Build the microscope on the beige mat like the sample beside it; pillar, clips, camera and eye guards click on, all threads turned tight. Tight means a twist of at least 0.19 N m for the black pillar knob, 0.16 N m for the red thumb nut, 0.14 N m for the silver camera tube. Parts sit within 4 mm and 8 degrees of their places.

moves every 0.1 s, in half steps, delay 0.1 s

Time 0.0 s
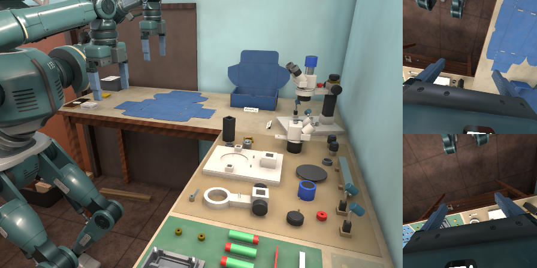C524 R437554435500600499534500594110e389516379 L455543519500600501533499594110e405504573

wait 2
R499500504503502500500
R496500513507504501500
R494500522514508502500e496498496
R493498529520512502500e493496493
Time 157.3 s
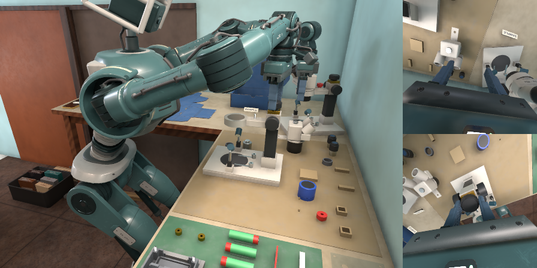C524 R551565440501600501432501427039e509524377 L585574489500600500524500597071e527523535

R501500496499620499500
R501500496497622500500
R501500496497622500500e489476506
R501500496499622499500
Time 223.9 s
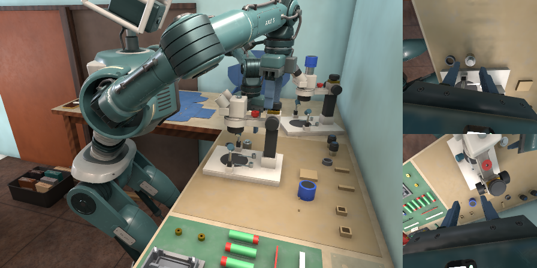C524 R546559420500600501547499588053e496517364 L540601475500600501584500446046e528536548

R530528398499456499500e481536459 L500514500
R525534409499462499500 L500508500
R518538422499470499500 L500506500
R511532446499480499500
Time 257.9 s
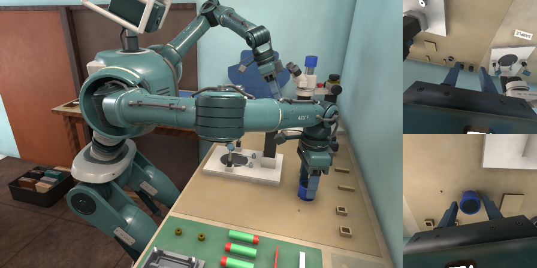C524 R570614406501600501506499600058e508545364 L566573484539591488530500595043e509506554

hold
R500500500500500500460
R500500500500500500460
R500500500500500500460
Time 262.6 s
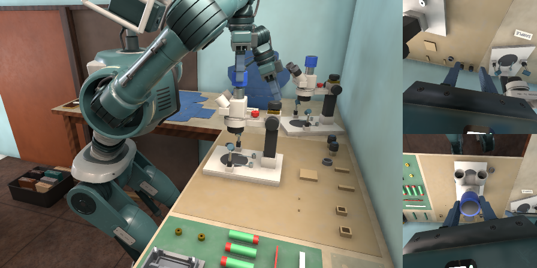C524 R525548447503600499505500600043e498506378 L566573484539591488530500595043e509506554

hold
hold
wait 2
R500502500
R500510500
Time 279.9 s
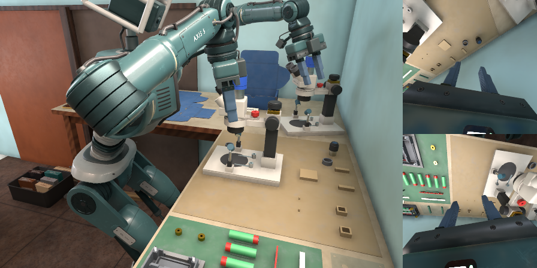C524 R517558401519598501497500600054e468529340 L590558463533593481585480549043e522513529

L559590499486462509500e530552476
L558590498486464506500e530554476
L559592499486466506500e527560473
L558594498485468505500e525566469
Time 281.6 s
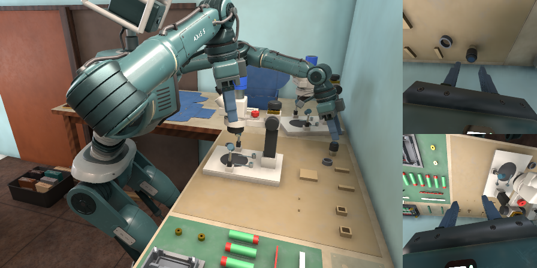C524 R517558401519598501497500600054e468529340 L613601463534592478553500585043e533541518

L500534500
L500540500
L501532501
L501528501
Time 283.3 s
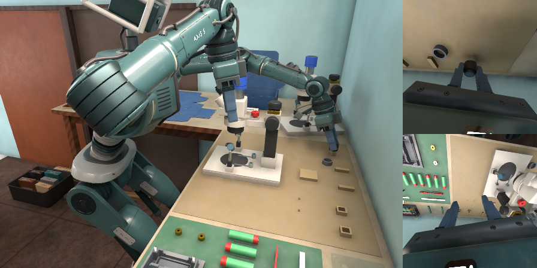C524 R517558401519598501497500600054e468529340 L613608464534592478554500584027e533544518

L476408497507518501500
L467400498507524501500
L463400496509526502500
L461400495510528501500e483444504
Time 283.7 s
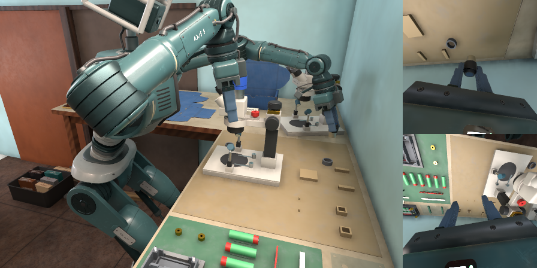C524 R517558401519598501497500600054e468529340 L608591463531593478564497577027e532535520

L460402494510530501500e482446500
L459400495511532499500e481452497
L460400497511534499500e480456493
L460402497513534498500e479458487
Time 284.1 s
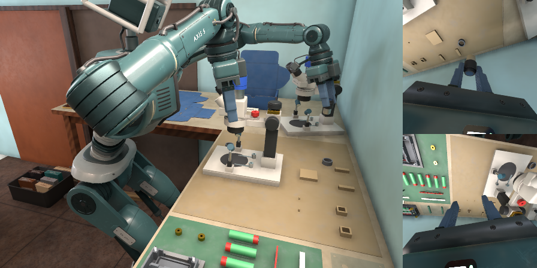C524 R517558401519598501497500600054e468529340 L598566462525595479581491557018e527521520

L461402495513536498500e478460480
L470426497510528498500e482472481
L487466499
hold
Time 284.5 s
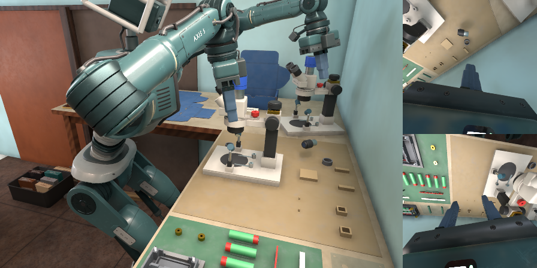C524 R516558401519598501497500600054e468529340 L591549461522596481592486537000e523515517

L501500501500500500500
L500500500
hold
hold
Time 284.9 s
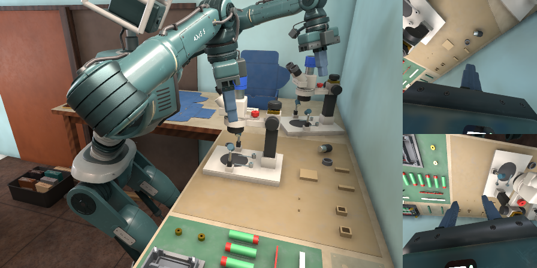C524 R517558401519598501497500600054e468529340 L591548461522596481592486537000e523515517

L500500500500500500540
L500500500500500500540
L500500500500500500540
L500500500500500500532
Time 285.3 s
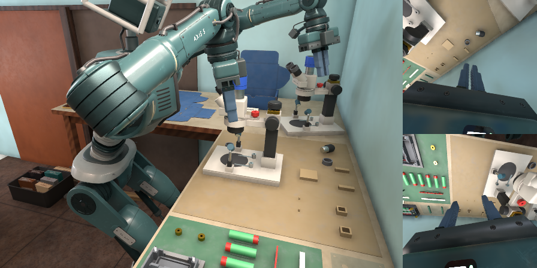C524 R517558401519598501497500600054e468529340 L591548461522596481592486537011e523515517

hold
hold
hold
hold
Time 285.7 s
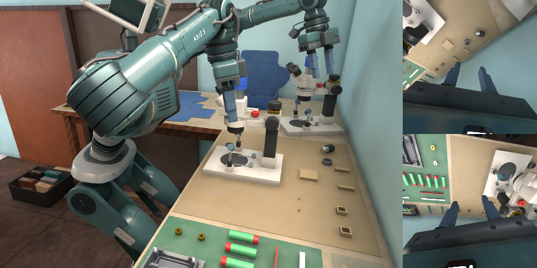C524 R517558401519598501497500600054e468529340 L591549461522596481592486537043e523515517

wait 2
L512530505499500501516
L522562509497498503500
L532588512493498505500
L535598512493498505500
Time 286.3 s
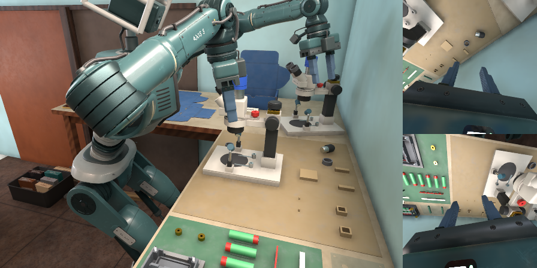C524 R517558401519598501497500600054e468529340 L594557462521596480592488538057e527521520

L539604513492498506500e523554507
L539604513492498506500
L538604512490498505500
L538604512490498505500
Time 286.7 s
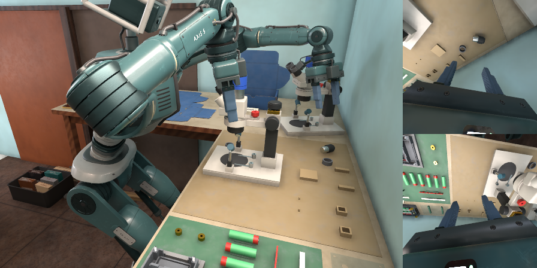C524 R517558401519598501497500600054e468529340 L603580465517595474592495540059e532535521

L532596512493498505500
L523586507495498503500
L514564505496498502500
L507544504
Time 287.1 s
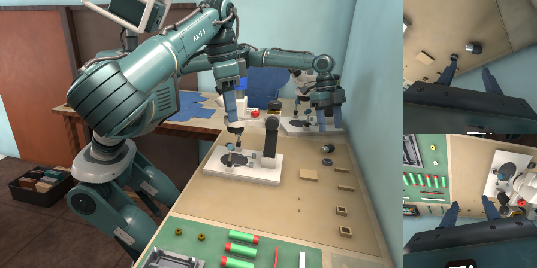C524 R517558401519598501497500600054e468529340 L609600468514594469591500541059e534548518

L503526500
L501516499500500500500
L500510500
L500506500
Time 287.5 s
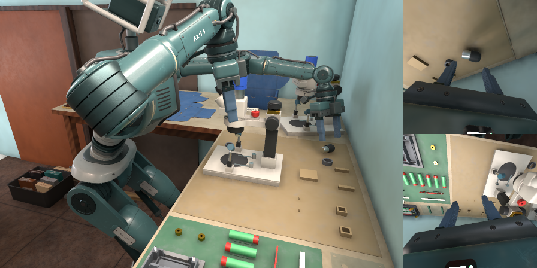C524 R517558401519598501497500600054e468529340 L609605468514594469591500541059e534550517

L500504500
hold
hold
hold
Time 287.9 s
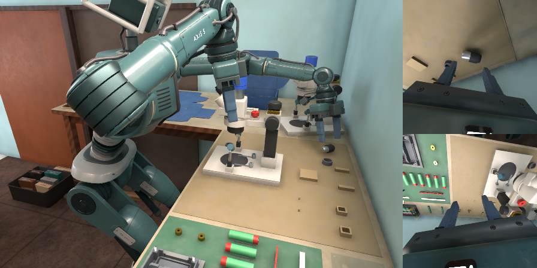C524 R517558401519598501497500600054e468529340 L609606468514594469591500541059e534551517

L499518501
L499536501e501510499
L500540500
L500532500
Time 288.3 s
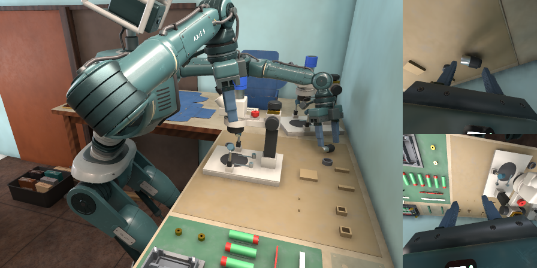C524 R517558401519598501497500600054e468529340 L609612468514594469591500541059e534553517

L500528500
L501524501
L500514500
hold
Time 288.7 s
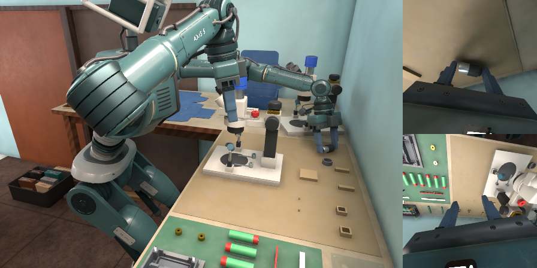C524 R517558401519598501497500600054e468529340 L609617468514594469591500541059e534555516

hold
L500500500500500500496
hold
L500500500500500500496
L500500500500500500496
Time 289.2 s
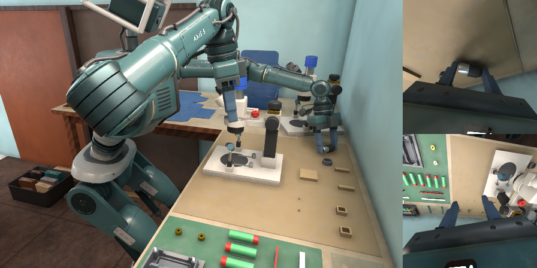C524 R517558401519598501497500600054e468529340 L609617468514594469591500541054e534555516

hold
L500500500500500500496
hold
L500500500500500500496
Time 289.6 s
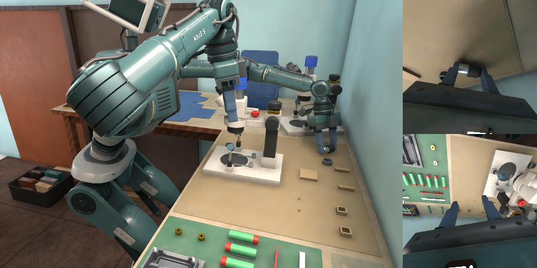C524 R517558401519598501497500600054e468529340 L609617468514594469591500541047e534555516

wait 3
L500500500500500500506
hold
hold
L499484501500492500500
L497468503500482500500
L490470505500462500500
L482484505500446500500
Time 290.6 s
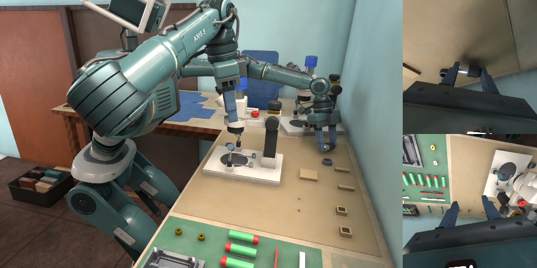C524 R517558401519598501497500600054e468529340 L609613468517594471586500550047e534550522

L479494508499438501500e495446530
L479496508499434501500
L481498507500432500500
L482498508500432500500e496476499
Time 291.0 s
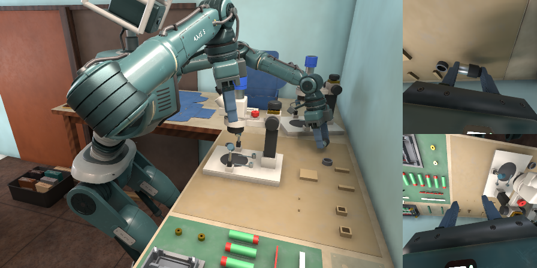C524 R517558401519598501497500600054e468529340 L605612469527594480560500580047e533541526

L482498508499434501500e499492499
L482498508499432501500e498488487
L481498507500432500500e499490480
L479498508500432500500e499496480
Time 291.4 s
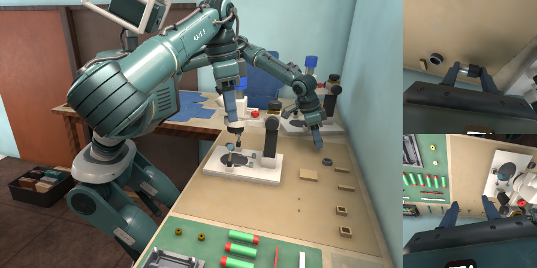C524 R517558401519598501497500600054e468529340 L601611471534594497507500600047e532536524

L479500508500434500500
L479498508500434500500
L476496508500432500500
L475498507500432500500e502512477
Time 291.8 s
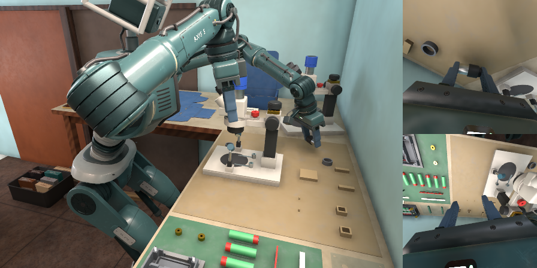C524 R517558401519598501497500600054e468529340 L597611473532594512464500593047e532536520

L475498507500434500500e502512477
L474500509500434500500e499506475
L472500507500436500500
L472506507500442500500
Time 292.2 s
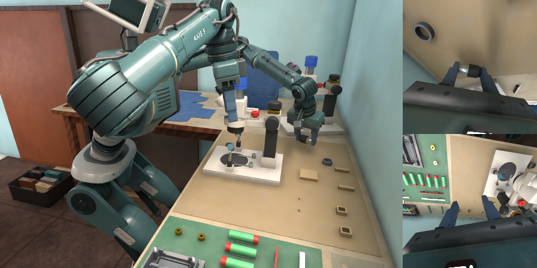C524 R517558401519598501497500600054e468529340 L590610475521594528420500560047e532538513

L480512504500458500500
L490516502500476500500
L496516502500490500500
L499512501
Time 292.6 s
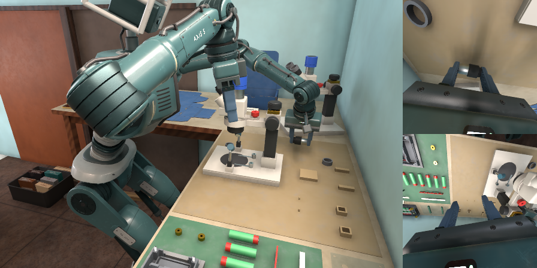C524 R517558401519598501497500600054e468529340 L587613475513594532407500537047e532540512

L500508500
L500506500
hold
hold
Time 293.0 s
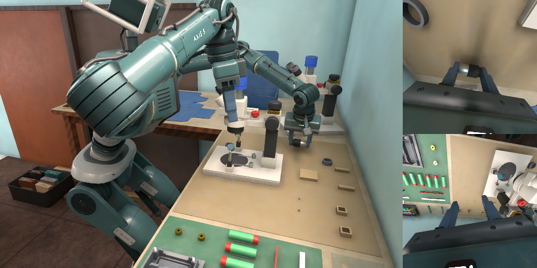C524 R517558401519598501497500600054e468529340 L586615475512594532407500536047e532541512

hold
L500506500499498501500
L501510501
L501510501
L500508500
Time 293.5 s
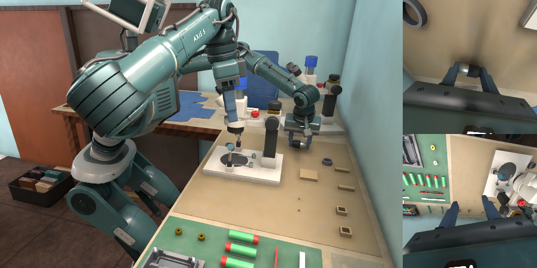C524 R517558401519598501497500600054e468529340 L586616476511594532406500535047e532542512

hold
hold
L500502500500500500512
hold
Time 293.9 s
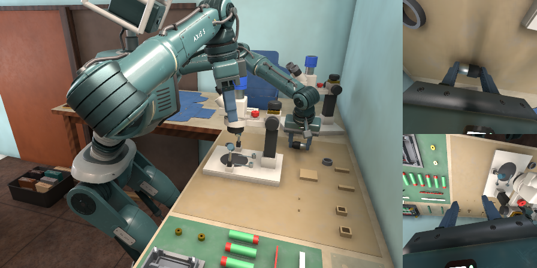C524 R517558401519598501497500600054e468529340 L587617476512594532406500535047e532543511

hold
hold
R500500500501496499489 L500496500
R501500501501470493500 L500476500
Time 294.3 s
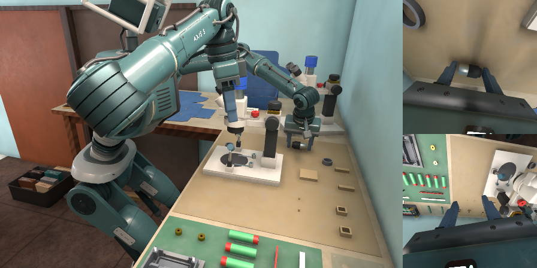C524 R517558401519598501496500600053e468529340 L587617476512594532406500535059e532543511

R504500504504444487500 L500456500500502500500e496470502
R503498505506434484500 L501456501504518498500
R502498504506436484500 L501468501510536495496
R502498504502458489500 L503480503512548492500
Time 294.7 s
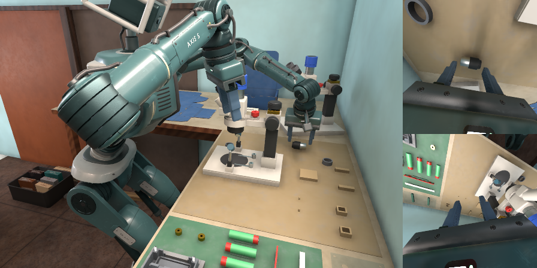C524 R517557401525596511464499593043e464534338 L587610476514594532408500540059e532538512

R501500501 L504486504514554491496
R500500500500498500500 L502490504512556489496e492466527
R500500500 L501490501509556490496e495474536
L501490499508554488496e498486544
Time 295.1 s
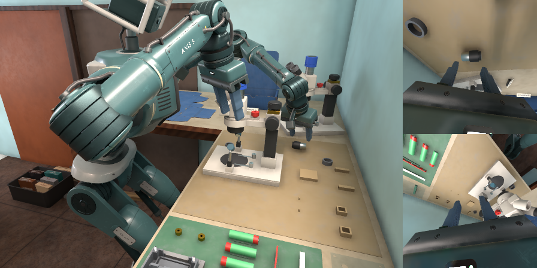C524 R517557402527595516447501585043e463536337 L587607476533589532430500572051e530531517

L503490500506552487496
L501492499506552487496
L499492499506550487495
L499492499504550487500
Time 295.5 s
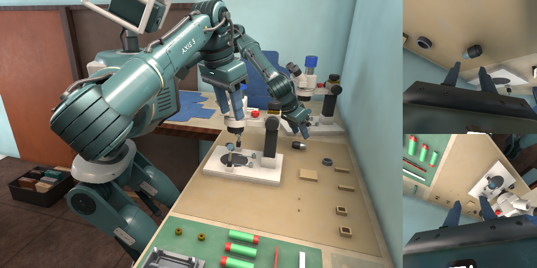C524 R517557402527595516447500585043e463536337 L588604476554582518469500595040e529526529

L500492497501550487500e495504560
L500492497499548486500e495510563
L497492497499546486500
L494494497498546487500
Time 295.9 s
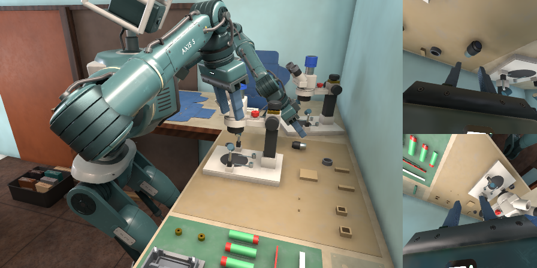C524 R517557402527595516447500585043e463536337 L588602476564577499501500600040e528527538

L494498497497544489500e489516557
L496504499497532492500e494526546
L497510497500520494500
L499512499
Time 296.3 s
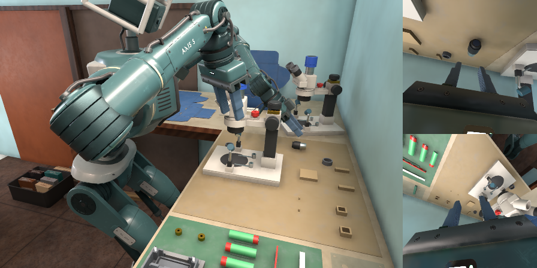C524 R517557402527595516447500585043e463536337 L587602475567570477533500594040e526531551

L500512500
L500510500
L500506500
L500502500
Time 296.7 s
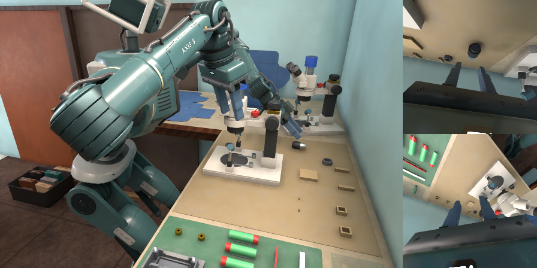C524 R517557402527595516447500585043e463536337 L587605475567570476535499594040e526532551

hold
hold
L501520501
L500538503497500500500
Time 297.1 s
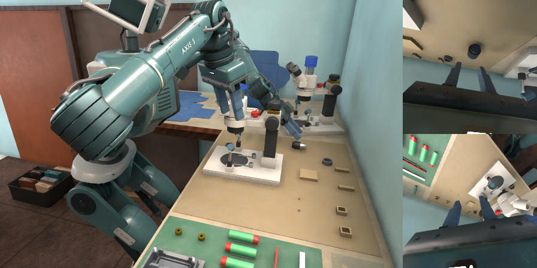C524 R517557402527595516447500585043e463536337 L587605475567570476535499594040e526532551

L500542503
L500534503500498500500
L499530501
L500526500
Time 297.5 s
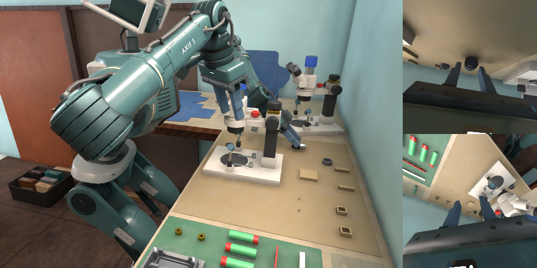C524 R517557402527595516447500585043e463536337 L587613476567570476534500594040e528538551

L500514500
hold
hold
L501500501500500500496
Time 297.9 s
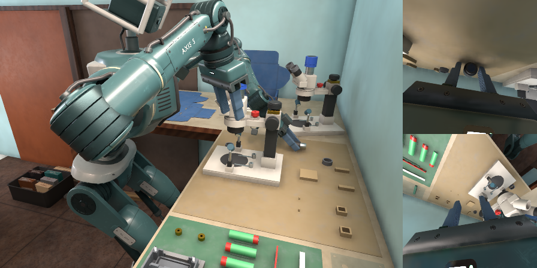C524 R517557402527595516447500585043e463536337 L587616476567570476534500594040e528541551

hold
L500500500500500500496
L500500500500500500496
L500500500500500500496
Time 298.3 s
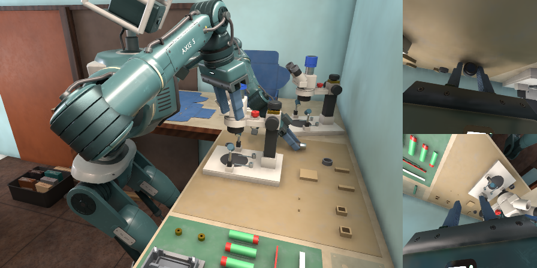C524 R517557402527595516447500585043e463536337 L587616476567570476534500594032e528541551

L500500500500500500496
L500500500500500500496
hold
L500500500500500500496
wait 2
L497474500
